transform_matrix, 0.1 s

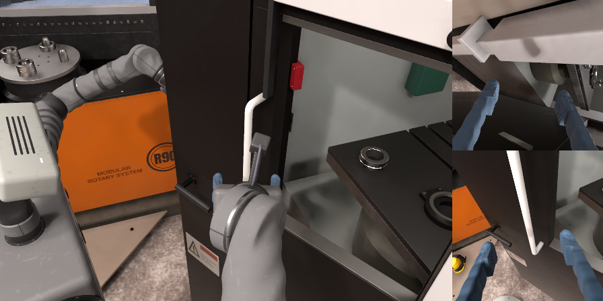R 401 -147 1363, 44 71 -55, 85 -52 0, 90. L 577 358 1172, 56 -59 -58, 19 -60 78, 80. Camera 118 -580 1874, 37 67 -64, 87 -49 -1
right matrix: 0.286 0.852 0.439 0.401 0.468 -0.524 0.711 -0.147 0.836 0.002 -0.549 1.363; gripper: 0.090
left matrix: 0.805 0.187 0.563 0.577 0.548 -0.596 -0.587 0.358 0.226 0.781 -0.582 1.172; gripper: 0.080

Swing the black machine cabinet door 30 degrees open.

done
